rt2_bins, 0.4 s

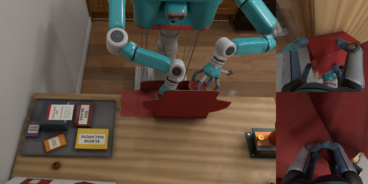R 556 -59 837, 48 -25 -84, 13 -92 36, 1, tips 0 -6 122, 8 0 122, 0 8 122, -7 0 122. L 465 133 892, 43 -32 -84, 68 73 7, 93, tips 0 53 123, 54 0 123, 0 -54 122, -55 0 121. Base. Camera 1109 -151 1899, -51 -2 -86, -3 100 0

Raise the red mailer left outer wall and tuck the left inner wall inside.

0 128 128 128 128 128 128 255 128 128 128 128 128 128 128 128 128 128 128 128 126 126 129 120 205 115 111 128 125 128 124 128 128 128 131 128 131 128 128 128 128 128
